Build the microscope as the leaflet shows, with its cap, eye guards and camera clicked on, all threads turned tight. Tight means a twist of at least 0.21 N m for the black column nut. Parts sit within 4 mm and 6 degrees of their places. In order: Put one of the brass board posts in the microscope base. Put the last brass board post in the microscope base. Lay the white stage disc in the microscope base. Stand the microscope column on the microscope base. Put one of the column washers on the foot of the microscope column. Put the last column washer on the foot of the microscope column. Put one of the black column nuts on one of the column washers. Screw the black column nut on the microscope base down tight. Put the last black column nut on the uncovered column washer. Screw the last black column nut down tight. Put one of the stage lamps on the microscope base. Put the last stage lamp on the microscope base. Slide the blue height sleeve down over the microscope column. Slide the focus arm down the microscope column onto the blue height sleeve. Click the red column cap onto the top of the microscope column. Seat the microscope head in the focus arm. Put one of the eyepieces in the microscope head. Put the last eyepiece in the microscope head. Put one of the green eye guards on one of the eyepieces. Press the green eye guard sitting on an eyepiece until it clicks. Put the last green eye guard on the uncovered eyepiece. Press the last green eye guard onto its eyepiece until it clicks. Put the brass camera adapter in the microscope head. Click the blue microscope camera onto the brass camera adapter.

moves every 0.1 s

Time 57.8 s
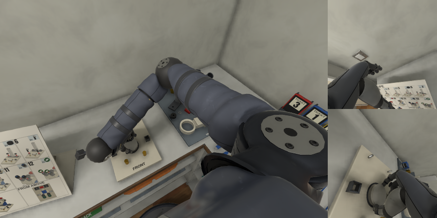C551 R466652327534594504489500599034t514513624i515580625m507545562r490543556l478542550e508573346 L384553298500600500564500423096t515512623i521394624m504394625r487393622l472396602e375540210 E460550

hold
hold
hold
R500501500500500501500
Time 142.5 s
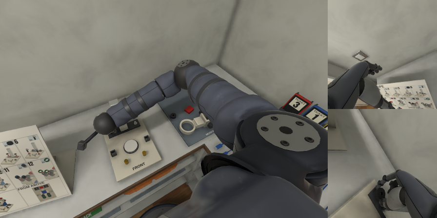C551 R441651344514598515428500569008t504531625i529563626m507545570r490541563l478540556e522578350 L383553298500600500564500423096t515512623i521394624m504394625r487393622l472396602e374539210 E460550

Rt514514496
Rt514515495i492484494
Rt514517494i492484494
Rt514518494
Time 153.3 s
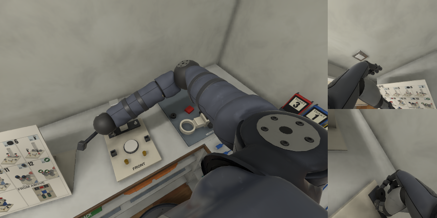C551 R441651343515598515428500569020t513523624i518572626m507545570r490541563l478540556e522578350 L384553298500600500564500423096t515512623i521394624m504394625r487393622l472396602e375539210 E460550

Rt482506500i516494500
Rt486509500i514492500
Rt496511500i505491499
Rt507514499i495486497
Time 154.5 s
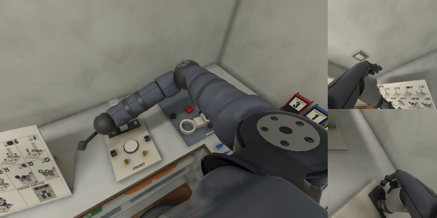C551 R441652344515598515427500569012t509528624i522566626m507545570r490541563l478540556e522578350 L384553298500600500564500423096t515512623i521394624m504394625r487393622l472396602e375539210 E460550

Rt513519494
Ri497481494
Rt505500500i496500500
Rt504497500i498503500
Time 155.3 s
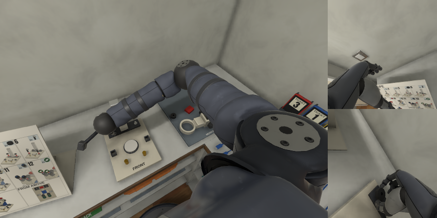C551 R441652343515598515428500569019t510524624i521571626m507545570r490541563l478540556e522578350 L384553298500600500564500423096t515512623i521394624m504394625r487393622l472396602e375539210 E460550

Rt483508500i515492500
Rt491509500i508491500
Rt502512499i499489498
Rt511516498i492484496
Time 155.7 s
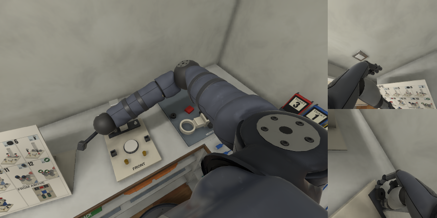C551 R441652343515598515428500569005t499533624i532562626m507545570r490541563l478540556e522578350 L384553298500600500564500423096t515512623i521394624m504394625r487393622l472396602e375539210 E460550

Rt514517497i491483494
Rt516511499i492486496
Rt516511498i492486495
Rt516512497i491486494
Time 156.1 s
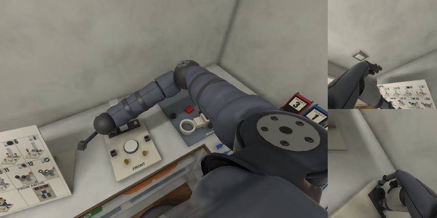C551 R441651344514598516428500569008t504531625i530563626m507545570r490541563l478540556e522578350 L383553298500600500564500423096t515512623i521394624m504394625r487393622l472396602e375539210 E460550

Rt515514496i491485494
Rt514516494i491484493
Rt513517494i493483494
R500500499t512518493i494482493
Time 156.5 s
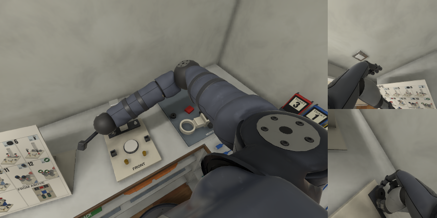C551 R441652344515598515428500569013t512528624i521567626m507545570r490541563l478540556e522578350 L384553298500600500564500423096t515512623i521394624m504394625r487393622l472396602e375539210 E460550

Ri496481494
Rt509519494
Rt502498500i497501500
Rt501495500i499504499
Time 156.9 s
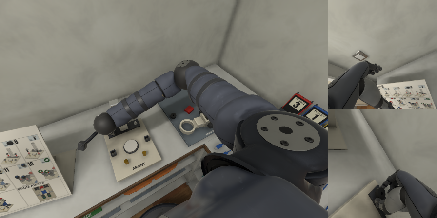C551 R441652343515598515427500569015t517527624i514569626m507545570r490541563l478540556e522578350 L383553298500600500564500423096t515512623i521394624m504394625r487393622l472396602e374539210 E460550

Rt499495500i501504499
Rt493497500i507502500
Rt486502500i514497500
Rt482507500i516493500
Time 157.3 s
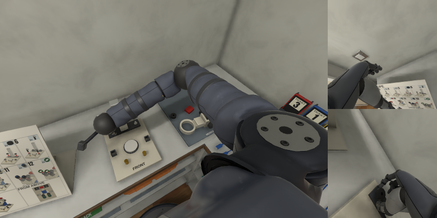C551 R441652343515598515428500569018t506524624i526570626m507545570r490541563l478540556e522578350 L384553298500600500564500423096t515512623i521394624m504394625r487393622l472396602e375539210 E460550

Rt487509500i511491500
Rt498511500i502490499
Rt509515499i494486497
Rt514517497i491483494
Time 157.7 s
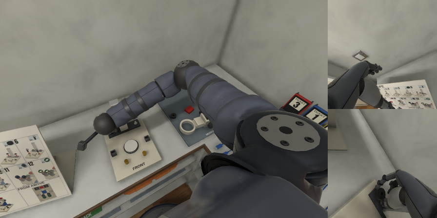C551 R441652343515598515428500569005t500534624i531562626m507545570r490541563l478540556e522578350 L384553298500600500564500423096t515512623i521394624m504394625r487393622l472396602e375539210 E460550

Rt516511499i492486496
Rt515511498i492486495
Rt515512497i491486494
Rt514513496i491485494
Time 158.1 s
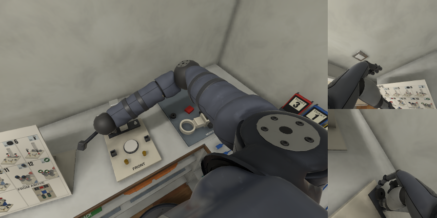C551 R441652343514598515428500569008t504531625i528564626m507545570r490541563l478540556e522578350 L384553298500600500564500423096t515512623i521394624m504394625r487393622l472396602e375539210 E460550

Rt515515495i491484494
Rt515516494
Rt515518494i494483494
Ri495482494
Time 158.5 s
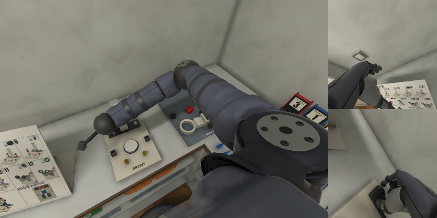C551 R441652343515598515428500569013t512528624i520567626m507545570r490541563l478540556e522578350 L384553298500600500564500423096t515512623i521394624m504394625r487393622l472396602e375539210 E460550

Rt511520494i497481494
Rt504499499i496500499
Rt502496499i498503499
Rt501496499i499504499
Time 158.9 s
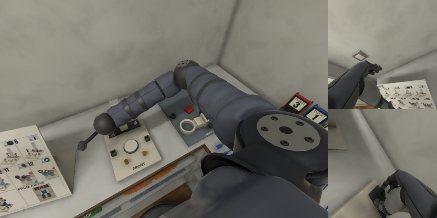C551 R441652343515598515428500569018t517525624i514570625m507545570r490541563l478540556e522578350 L384553298500600500564500423096t515512623i521394624m504394625r487393622l472396602e375539210 E460550

Rt496497500i504502500
Rt488500500i511499500
Rt483505500i516495500
Rt484509500i515492500
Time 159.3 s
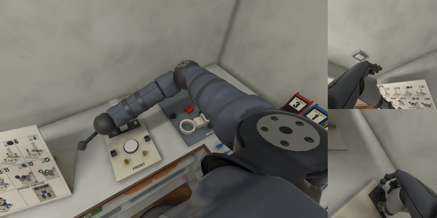C551 R441652343515598515428500569016t503526624i529568626m507545570r490541563l478540556e522578350 L384553298500600500564500423096t515512623i521394624m504394625r487393622l472396602e375539210 E460550

Rt494510500i507491500
Rt505513499i497487498
Rt512516498i491483495
Rt516512499i491486495
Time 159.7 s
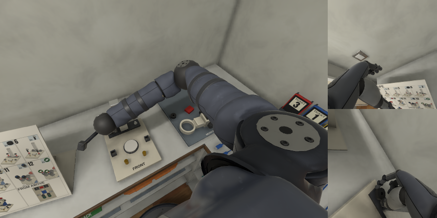C551 R441652343515598515428500569005t500533624i532561626m507545570r490541563l478540556e522578350 L384553298500600500564500423096t515512623i521394624m504394625r487393622l472396602e375539210 E460550

hold
Rt515512498i491486495
Rt514514496
Rt514515495i491485494
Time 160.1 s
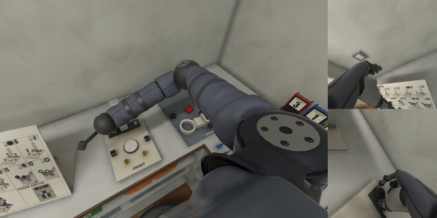C551 R441652344515598515428500569010t506530625i528564626m507545570r490541563l478540556e522578350 L384553298500600500564500423096t515512623i521394624m504394625r487393622l472396602e375539210 E460550

Rt514516494i492484493
Rt513518494i493483493
Rt512519493i495482493
Ri496481494
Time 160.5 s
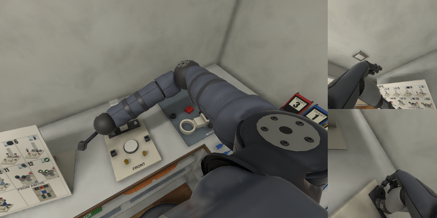C551 R441652343515598515428500569013t515528624i518568626m507545570r490541563l478540556e522578350 L384553298500600500564500423096t515512623i521394624m504394625r487393622l472396602e375539210 E460550

Rt504499500i496499500
Rt502497500i498502500
Rt500495500i499503500
Rt498496499i502503499
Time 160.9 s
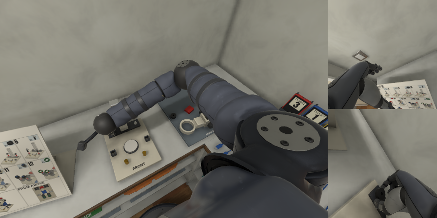C551 R441652343515598515428500569019t517524624i514571626m507545570r490541563l478540556e522578350 L384553298500600500564500423096t515512623i521394624m504394625r487393622l472396602e375539210 E460550

Rt491499500i508501500
Rt485503500i515497500
Rt483508500i516492500
Rt489509500i510491499
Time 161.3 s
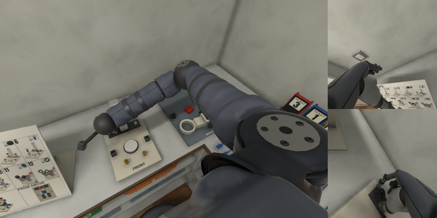C551 R441652343515598515428500569013t500528624i532566626m507545570r490541563l478540556e522578350 L384553298500600500564500423096t515512623i521394624m504394625r487393622l472396602e375539210 E460550

Rt500512499i500489498
Rt510515498i493485496
Rt513517497i490483495
Rt515511499i491486496
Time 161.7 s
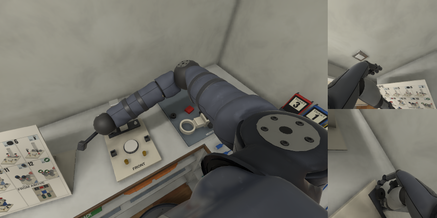C551 R441652343514598515428500569005t500534624i531562626m507545570r490541563l478540556e522578350 L384553298500600500564500423096t515512623i521394624m504394625r487393622l472396602e375539210 E460550

Rt515511498i492486495
Rt515512497i492486494
Rt515514496i492485494
Rt515515495i492484494
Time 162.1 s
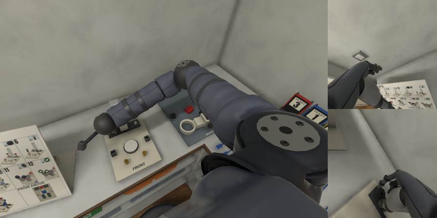C551 R441652343514598515427500569010t505530624i526565626m507545570r490541563l478540556e522578350 L384553298500600500564500423096t515512623i521394624m504394625r487393622l472396602e375539210 E460550

Rt515517494i493483493
Rt514518494i494482494
Rt513519494i495481494
R500500500
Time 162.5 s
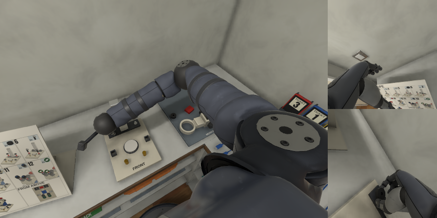C551 R441652343515598515427500569014t515528624i516568626m507545570r490541563l478540556e522578350 L384553298500600500564500423096t515512623i521394624m504394625r487393622l472396602e375539210 E460550

Rt504499499i497501499
Rt502496499i499503499
Rt500496500i500504500
Rt494498500i505502500
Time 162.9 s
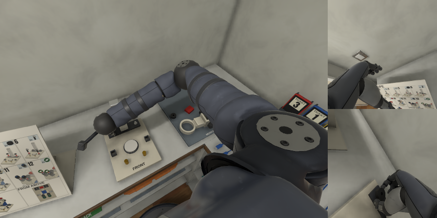C551 R441652344515598515428500569019t517524624i515571626m507545570r490541563l478540556e522578350 L384553298500600500564500423096t515512623i521394624m504394625r487393622l472396602e375539210 E460550

Rt486501500i512499500
Rt482506500i516494500
Rt485508500i514492500
Rt496510500i505490499
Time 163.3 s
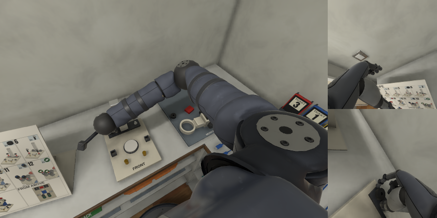C551 R441652344515598515428500569011t498529624i533565626m507545570r490541563l478540556e522578350 L384553298500600500564500423096t515512623i521394624m504394625r487393622l472396602e375539210 E460550

Rt507514499i496486497
Rt513517498i490483495
Rt516512499i491486496
Rt516511498
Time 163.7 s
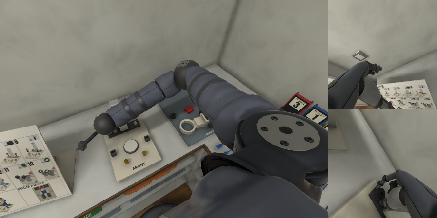C551 R441652344514598516428500569006t502532625i530562626m507545570r490541563l478540556e522578350 L384553298500600500564500423096t515512623i521394624m504394625r487393622l472396602e375539210 E460550

Ri492486494
Rt514514496i492485494
Rt514515495i492484493
Rt514516494i492484493
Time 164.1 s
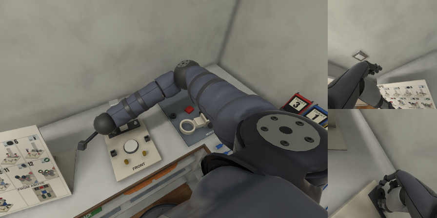C551 R441652344515598515428500569011t508529625i525565626m507545570r490541563l478540556e522578350 L384553298500600500564500423096t515512623i521394624m504394625r487393622l472396602e375539210 E460550

Rt513517494i492483494
Rt512518494
Rt510519494
Rt504499500i497500500
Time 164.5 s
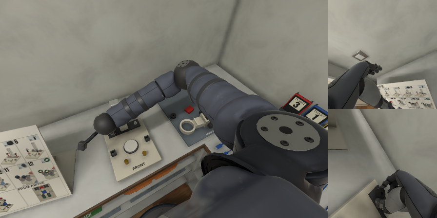C551 R441652343515598515428500569013t516528624i516568626m507545570r490541563l478540556e522578350 L383553298500600500564500423096t515512623i521394624m504394625r487393622l472396602e375539210 E460550

Rt503496500i498502500
Rt502495499i498503499
Rt497497499i502503499
Rt490500500i510501500
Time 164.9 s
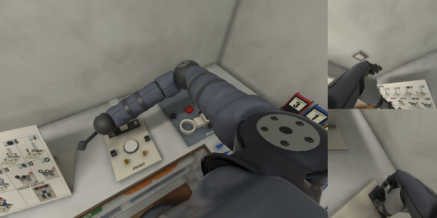C551 R441652344515598515428500569020t515523624i516572626m507545570r490541563l478540556e522578350 L384553298500600500564500423096t515512623i521394624m504394625r487393622l472396602e375539210 E460550

Rt484504500i516496500
Rt484508500i516492500
Rt491509500i508491499
Rt502512500i499488498
